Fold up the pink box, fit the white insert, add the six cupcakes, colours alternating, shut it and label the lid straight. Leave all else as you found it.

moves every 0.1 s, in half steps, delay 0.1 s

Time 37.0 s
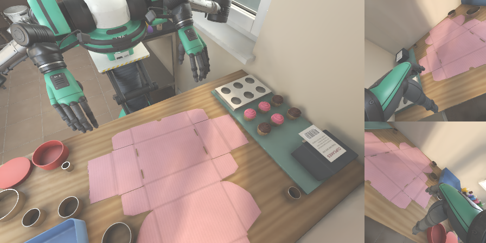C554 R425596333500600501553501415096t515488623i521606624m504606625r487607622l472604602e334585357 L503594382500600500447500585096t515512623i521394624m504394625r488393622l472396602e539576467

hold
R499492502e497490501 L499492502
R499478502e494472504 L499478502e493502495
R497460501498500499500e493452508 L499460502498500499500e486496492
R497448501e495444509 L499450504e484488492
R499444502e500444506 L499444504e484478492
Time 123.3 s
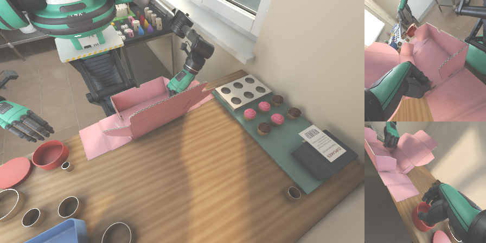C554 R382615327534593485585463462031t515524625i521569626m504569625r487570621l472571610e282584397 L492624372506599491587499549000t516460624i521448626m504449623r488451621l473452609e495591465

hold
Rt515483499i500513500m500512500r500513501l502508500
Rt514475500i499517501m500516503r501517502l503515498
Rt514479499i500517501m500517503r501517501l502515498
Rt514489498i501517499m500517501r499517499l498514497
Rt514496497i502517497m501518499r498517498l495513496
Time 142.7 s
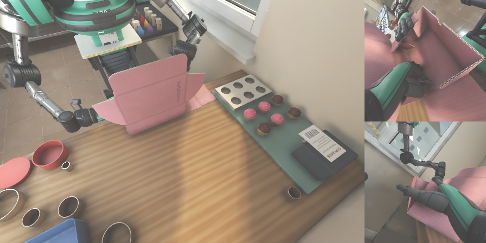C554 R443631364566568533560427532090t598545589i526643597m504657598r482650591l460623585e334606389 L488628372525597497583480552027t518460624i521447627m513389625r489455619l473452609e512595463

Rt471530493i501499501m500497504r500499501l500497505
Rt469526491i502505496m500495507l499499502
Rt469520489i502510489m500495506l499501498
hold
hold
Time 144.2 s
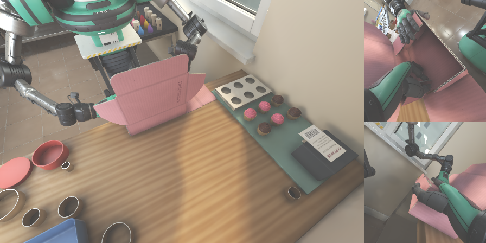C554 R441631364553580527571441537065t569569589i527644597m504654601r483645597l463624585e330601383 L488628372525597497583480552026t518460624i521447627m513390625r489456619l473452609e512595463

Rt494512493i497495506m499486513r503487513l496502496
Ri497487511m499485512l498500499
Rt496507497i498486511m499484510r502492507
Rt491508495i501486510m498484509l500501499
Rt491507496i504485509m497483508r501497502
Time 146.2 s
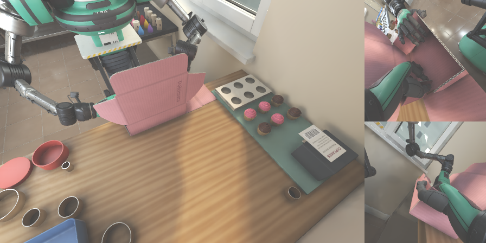C554 R441632365552581527572441537000t558580575i523569625m504582629r483601625l460623585e330601383 L488629372525597496583480552026t518460624i521446627m513390625r489456619l473452609e512595463

Rt497500500i500498499r502483501
Ri500495499r502483499
Rt498500501i500493499r502483498
Ri500492499r502483497
Ri500495499r502484496
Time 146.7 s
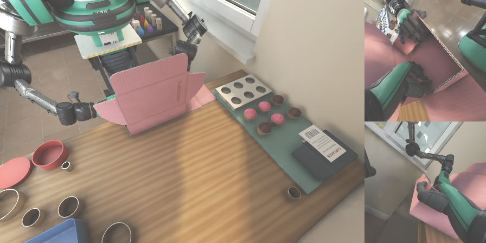C554 R441631365552581527572441537000t557579576i524568625m504582629r485572625l460623585e330601383 L488629372525597496583480552026t518460624i521446627m513390625r489456619l473452609e512595463

Rt499501499i498498500m500502498r502492497l501500500
Rt499502497i497488497m500485496r502487495
Rt500502497i498485494m500483496r502485493
Rt499501499i499485494m500484496r502485493
Rt498500502i499485493m501485494r502486492
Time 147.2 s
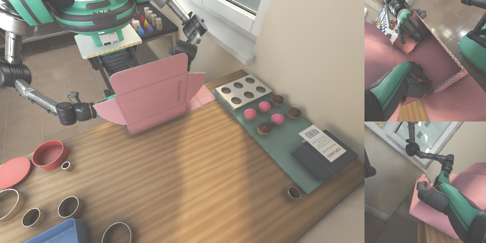C554 R441632365552581527572441537000t558580575i522554622m504570626r488554620l461623585e330601383 L488629372525597496583480552026t518460624i521446627m513390625r489456619l473452609e512595463

Rt497500502i498486492m501485493r502487491
Ri497487491m501486492r502487491
Ri498494495m501487491r502488490
Rt496501498m500488490r501488489
Rm501489490
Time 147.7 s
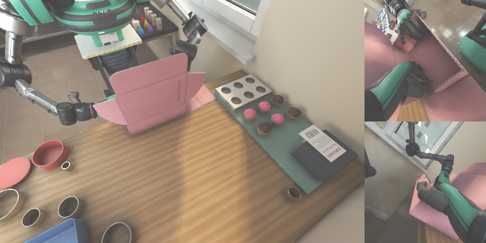C554 R442632365552581527572441537000t557579577i520538614m504547615r490539611l461623585e330601383 L488629372525597496583481552026t518460624i521446627m513390625r489456619l473452609e512595463

hold
hold
Rm500491488l499500500
Rm500491488
R497498494i499497498m500492490 L502524504
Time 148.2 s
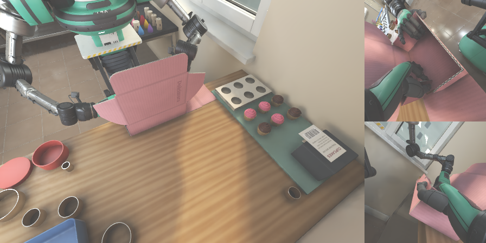C554 R442632365552581527571441538000t556579576i519537612m505538606r490536609l461623585e330602383 L488629372525597496583481552027t518460624i521446627m513390625r489456619l473452609e512595463

R499492497t496502499r501493492 L502534504
R498490499i500498498r501493492 L504536505
R498494496500500500500m500496495r501493493 Lm493493500
Lm491492500
Lm490492500
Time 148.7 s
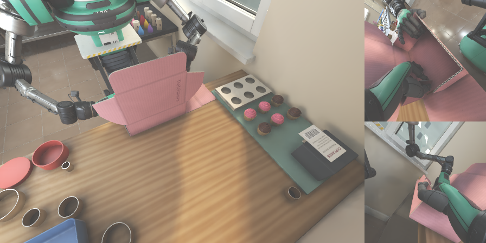C554 R442631366552581527571441538000t554580575i519533609m505533601r491531604l460623585e330602383 L488629372524597495584482552026t519460624i521446627m513391624r489456619l473452609e512595464

Lm490494500
Lm490496501
Ri501502498m500502496r500500498 Lm490499502
Ri500500497m501496491r501498494
Ri500499496
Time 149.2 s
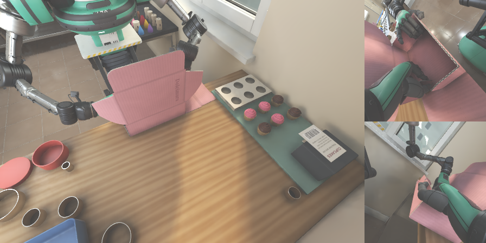C554 R442631366553580527571441538000t553580575i519534608m505533599r491530603l460623585e330602383 L488629372524597495584482551028t518460624i521446627m504386623r489455619l473452609e512595464

Ri500497495 Lm509500502
Ri500498495r500498497 Lm510504504
Ri500498495m500496495r500499497 Lm510507505
Rt498501499i500499495 Lm510507505
Ri500499495
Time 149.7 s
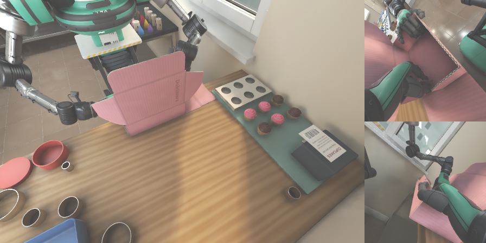C554 R442631366553580527571441538000t553580575i519531601m506532596r491530600l460623585e330602383 L488629372524597494584482552028t519459624i521446627m504385625r489455619l473452609e512595464

R500498493 Lm510506502
hold
Ri499499494r500499498
Ri499498494r500499497
hold
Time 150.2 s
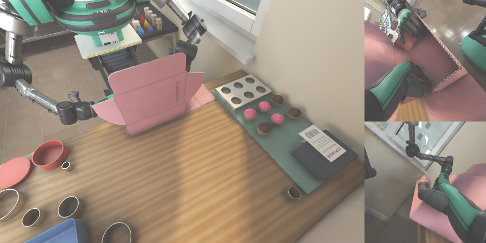C554 R442631366553581527571441538000t553580574i519531595m505531596r491530598l460623585e330602383 L488629372524597494583483553028t519459624i521446627m506386626r489455619l473452609e512595464

Ri500498497r500499497
Ri500499498
R500504496r500500497
R499512497
R500524500
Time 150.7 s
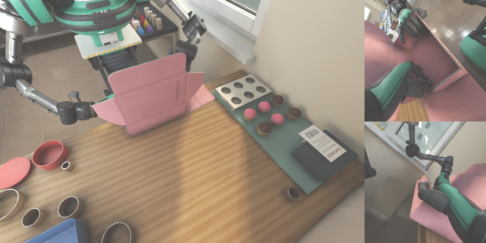C554 R442631366553580527571441538000t553581574i519531594m505530595r491530596l460623585e330602383 L488629372524597494583483553028t519459624i521446627m506386626r489455619l473452609e512595464

R501536498
R501538498
hold
R500536500504500500500
R500536500r500499499
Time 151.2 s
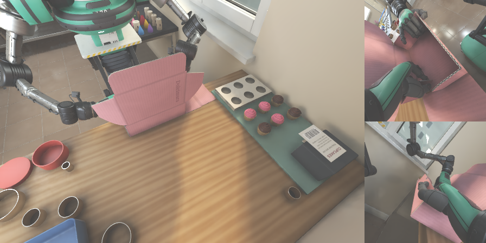C554 R442632366552581525571442539000t553581574i519531593m506530594r491530595l460623585e331602383 L488629372524597494583483554028t519459624i521446627m506385626r489455619l473452609e512595464

Rr500499498
Rr500499497
R501538498
R501540498r500500497
R500542500r500500496
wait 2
Ri500501504m500502507r500501504
Ri500501505m500503507r500501506
Ri500501505m500504508r500502506
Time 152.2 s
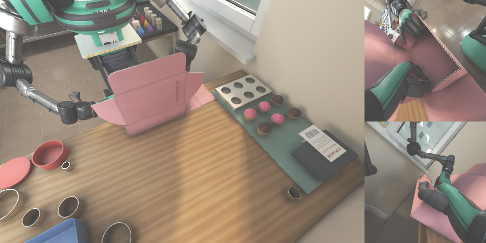C554 R442632366552582525571442540000t552581574i519532596m506531598r491532594l460623585e331602383 L488629372524597494583483554028t519459624i521446627m506385626r489455619l473452609e512595464

Ri500500502m500501503r500501502
Ri500499499m500499499r500500498
Ri500499497m500498496r500499497
hold
Ri500500497r500499499
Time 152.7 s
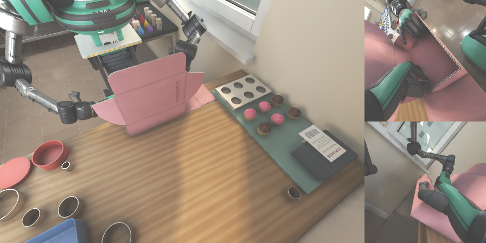C554 R442632366552582524572443540000t552581574i519531597m506532600r491533596l460623585e330602383 L488629372524597494583483554028t519459624i521446627m506385626r489455619l473452609e512595464

Ri500500497
Ri500499497
Ri500498497r500500499
Rr500499498
hold
R502542501
hold
R502544501
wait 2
R500518500504500500500 L502536504
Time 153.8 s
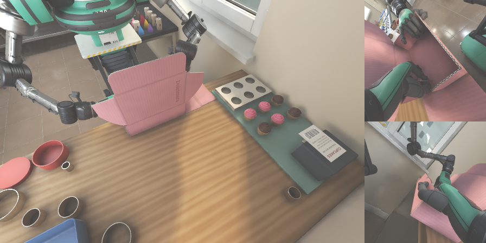C554 R442632366552582524572443540000t553581574i519532595m506532599r491532595l460623585e330602383 L488629372524597494583482554028t519459624i521446627m506385626r489455619l473452609e512595464

R500496500502500501500
R501492498502500497500i500499501r500499500 L504538505
Rr500499499
Ri499498501
Ri499498499
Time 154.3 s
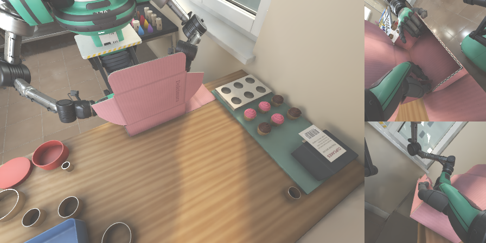C554 R441631366552582524572443540000t552581574i519532597m506532599r490532595l460623585e329601383 L488629371524597494583483553028t519459624i521446627m506386626r489455619l473452609e512595464

Rt499500501i499498497r501500498
Rt498500501i500499496
Ri500499495m500500495r501497493
Ri501498494m500497492r501493488
Ri501497493m500497492
Ri501497493m500498493r500495492
Rt498501499i500499494m500500494
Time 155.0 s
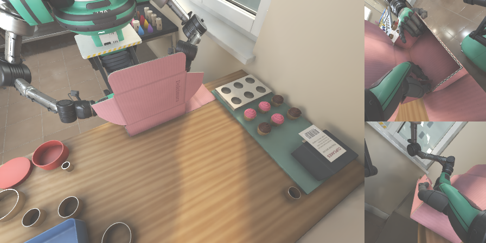C554 R441631366552582525571442540000t551581575i519529591m506530592r492529589l460623585e330601383 L488629371524597494583483553028t519459624i521446627m506386626r489455619l473452609e512595464

R500500493t497501499m500500494
Rm500499493
hold
hold
Rm500500494
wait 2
R499506495
R501516498
R501528498m500498497
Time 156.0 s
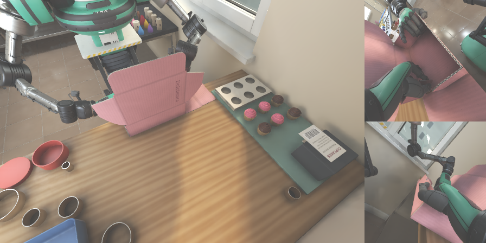C554 R442631367552581525571442540000t550581575i519529587m505532585r491528588l460623585e330602384 L488629371524597494583483553028t519459624i521446627m506386626r489455619l473452609e512595464

R501536498502500501500
R499536497
hold
hold
R499530497 Lt500474487i497522490m501500499
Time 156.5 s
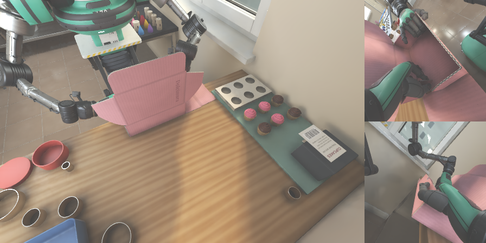C554 R442632367552582524571443541000t549581574i519529586m505532584r491528587l460623585e331602384 L488629372524597494583483554028t519459624i521446627m506386626r489455619l473452609e512595464

R499528497 L504536505t500491497i499508498m501500500
R499526497 L504532505t500501500i499500500m501500501r500499500l500499500
L503522502t500501500i499499500m502501502r500498500l500498500
L502494501i500499500r500498500
L503460499m503502502
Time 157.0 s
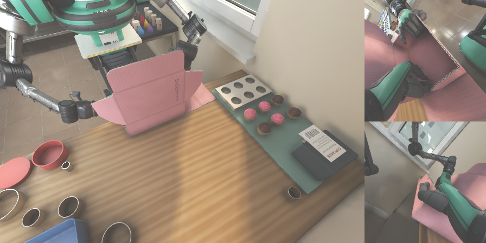C554 R442632367552582524571443541000t549581575i519529586m505532584r491528587l460623585e330602384 L488629372524597495583482552033t519462624i521445627m503384624r489454619l473451609e512595464

L500424496
L502404497
L506420501m500501500
L517442507t499500499i500500499m500503500r500499500l500499500
L538466527t498508500i500495499m499507500r499491502l500495500
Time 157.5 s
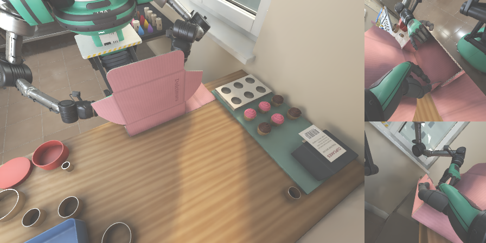C554 R442632367552582524571443541000t550580575i519529586m505532584r491528587l460623585e330602384 L489612373528596499583477551031t519461624i521444627m506386626r489453619l473450609e515590458

L560480544t497514501i500491499m499509500r499484502l500488500
L567490556499498502500t497512501i500487500m499509500r499481502l499484500
L562498557496492507500m499508500l500485500
L551508560490478513500i500495500m499507500r500493501
L542514562484466519500t499501500m499506500l500495500
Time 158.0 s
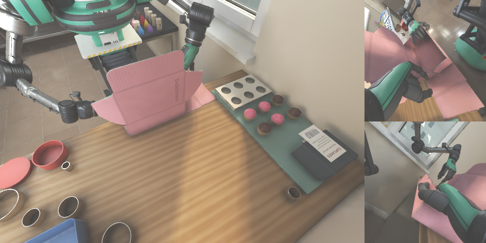C554 R442632367552582524571443541000t550580575i519529586m505532584r491528587l460623585e330602384 L502606385526597498582479553044t516474625i521432626m505398626r488433621l472433609e521585472

L531516558482464519500t499501500m500505500r500499500e489466630
L520516549482466519500m500504500e474476612
L513518545482464519500m500504500e439526592
L516522551480460523500m500504500e402564584
L521526559479456525500m500505500
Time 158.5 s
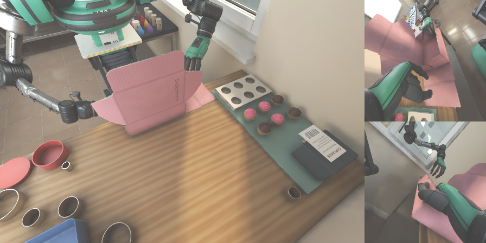C554 R442632367552582524571443541000t551580575i519529586m505532584r491528587l460623585e330602384 L509609399510599487563504577042t515475625i521431626m504406626r488430622l472429609e514582502

L523526564479454527500m500505500
L521526563479454527500m500504500
L519526562479454525500m500504500
L515522550483462520500m500504500
L508514526491480511500m500505500
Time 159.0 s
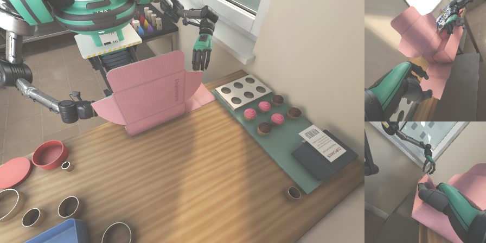C554 R442632367552582524571443541000t551580575i519529586m505532584r491528587l460623585e330602384 L514615415496594467523533592038t515475625i521431626m504413626r488430622l472429609e480596520

Lm500505500
Lm500504500
L500502496m500504500
Lm500504500
Lm500505500
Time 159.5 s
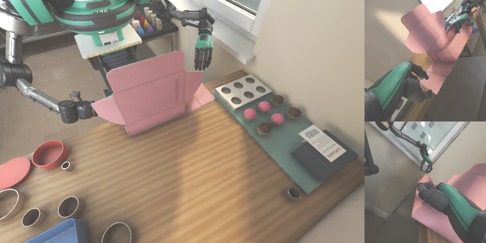C554 R442632367552582524571443541000t551580575i519529586m505532584r491528587l460623585e330602384 L515616419495593463513538592035t515476625i521431626m504420626r488430622l472429609e472597521

L499500495m500505500
Lm500504500
Lm500504500
Lm500504500
hold
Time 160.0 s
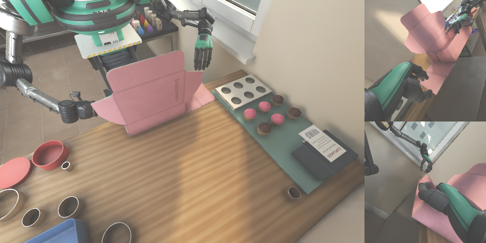C554 R442632367552582524571443541000t550581575i519529586m505532584r491528587l460623585e330602384 L514616419495593463513537592031t515476625i521431626m504429626r488430622l472429609e473597521

Lt507507500i500493500m500492500r500493500l500494500
Lt514523500i499485501m500487501r500485501l503495500
Lt513527500i499483500m500483502r501483501l503485498
Lt513527497i500483499m500483501r500483500l500485498
Lt513523494i502483498m500483500r499483499l497486497
Lt513520492i502483497m500482499r498483498l495487496
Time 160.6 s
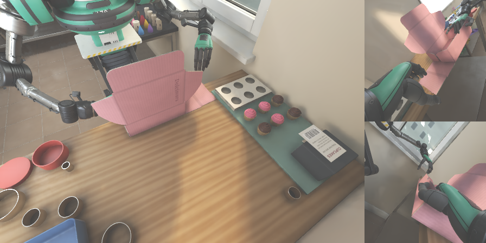C554 R442632367552582524571443541000t550581575i519529586m505532584r491528587l460623585e330602384 L514616419495593463513537592077t531503624i521412626m504411628r488411623l475414608e473597521

Lt514515491i502483496m500483498r498483496l495487495
Lt516508491i502484494m500483496r498483495l496487494
Lt516503493i502484493m500483495r498484494l496488493
Lt513500494i501485492m500483493r498484492l496488492
Lt511500495i501486491m500483492r499485491l496490492
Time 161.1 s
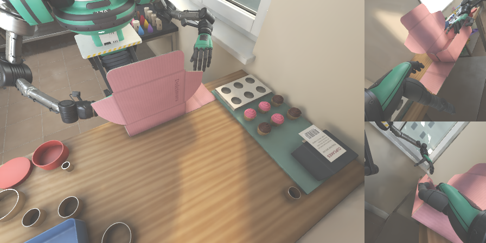C554 R442632367552582524571443541000t550580575i519529586m505532584r491528587l460623585e330602384 L514616419495593463513537592096t555525612i524384619m504382624r485383617l467393600e473597521

Lt512499495i501488492m500484491r499485490l497492492
Lt511499495i501489491m500486491r499488492l498493493
Lt505500497i500496497m500495498r500497499l500497498
Lt514501489i501493493m500492495r499493494l499496495
Lt514500489i501492492m500493495r499493493
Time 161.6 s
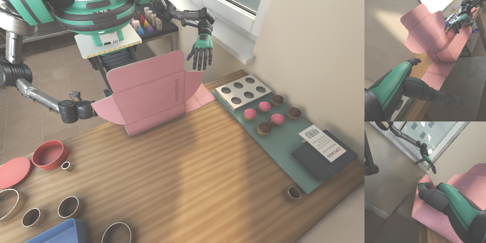C554 R442632367552582524571443541000t551580575i519529586m505532584r491528587l460623585e330602384 L514616419495593463513537592096t573520606i526365606m504359612r483363604l463379588e473597521

Lt512498491i501493492m500492493
Lt511497491i501496495m500494494r500497497l499499499
Lt510497491m500495496
Lt510496491i500499499m500497497
Lt510496490
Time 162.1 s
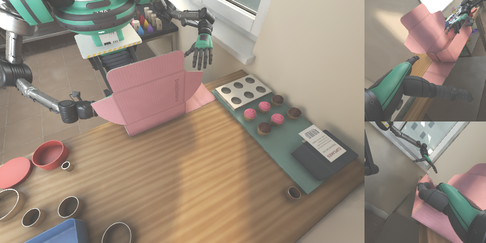C554 R442632367552582524571443541000t551580575i519529586m505532584r491528587l460623585e330602384 L514616419495593463513537592096t593518589i527357597m504348603r482355597l462376585e473597521

Lt509496490
Lt509496488
Lt509496486
Lt508495488
Lt507495490
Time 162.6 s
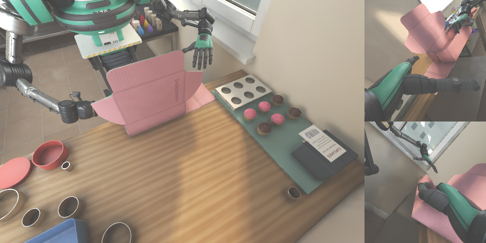C554 R442632367552582524571443541000t550581575i519529586m505532584r491528587l460623585e330602384 L514616419495593463513537592096t608511572i527356597m504347602r482355597l462377585e473597521

L498506499500498500500t506494488
R500528500 L477534512496494500500t506496484
R500530500 L450570526490490501500t505499485
L434588533487488502500e375478524
L433592535486488501500e399454534
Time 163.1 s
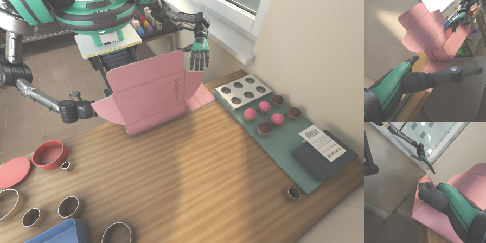C554 R442632367552582524571443541000t550581575i519529586m505532584r491528587l460623585e330602384 L509623421496591459510541591096t619500552i527356597m504347602r482355597l462377585e461597523

L436592539486488501500e414450528
L436592539487488502500e410468503
L448582530488490500500
L461568519491492499500
L479558504495492501500e476508481
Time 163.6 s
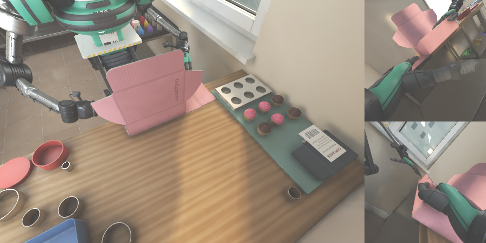C554 R442632367552582524571443541000t550580575i519529586m505532584r491528587l460623585e330602384 L493646431501585448499552585096t620499549i527356597m504347602r482355597l461377585e436589526

L495552493497494501500e507510495
L509540477498496499500e531514502
L518526466e544516505
L524512456500498500500e556518507
L526504452e562516509
